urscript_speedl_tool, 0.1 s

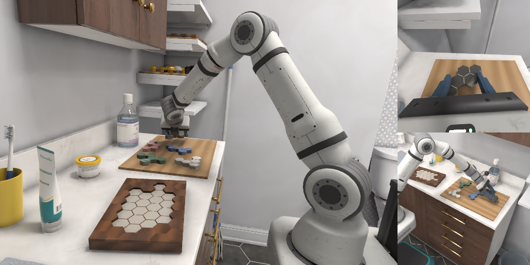R -79 260 1030, 3 59 80, 100 -2 -2, 61. Camera 1213, 1 24 97, 100 -6 0

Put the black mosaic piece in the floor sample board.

speedl(in_tool([-0.044, -0.026, -0.116, 0.49, -0.15, -0.49]), a=5)
rq_move(137)
